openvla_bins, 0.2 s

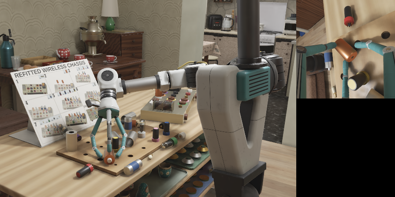R -132 184 1183, 7 87 -49, -11 49 86, 52, tips 0 -33 200, 28 16 199, -28 16 199. Base. Camera 548, 3 -96 -28

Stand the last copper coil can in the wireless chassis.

128 128 128 128 128 128 56 128 132 128 125 126 128 131 126 128 128 128 128
